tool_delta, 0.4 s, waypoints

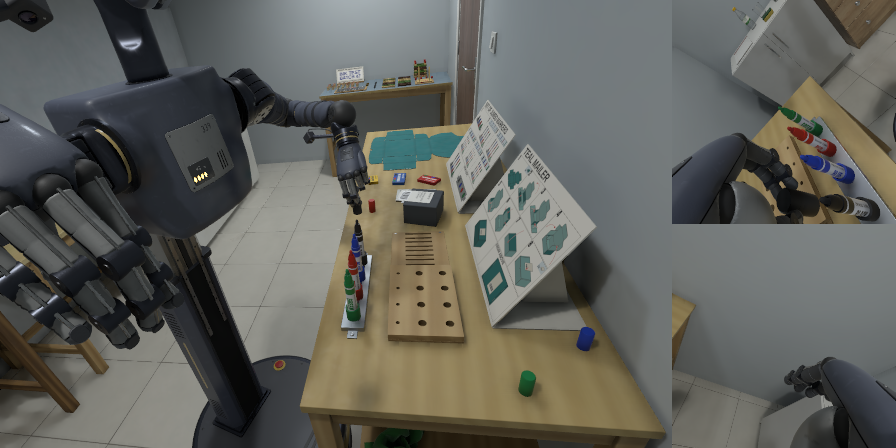R -181 138 188, 0 100 0, 91 0 -42, 96, tips 15 -12 123, 21 106 124, 4 106 125, -13 107 122, -28 104 102. L -7 437 836, 20 98 -4, 14 2 99, 16, tips 15 -31 124, 24 -63 125, 6 -61 125, -10 -42 56, -22 -42 51. Base. Camera 657, -7 52 85, 99 13 0

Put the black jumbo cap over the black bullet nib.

R500500500 L508495509501500501485t501488496i499507498m500507497r499501501l500500500 B500500500
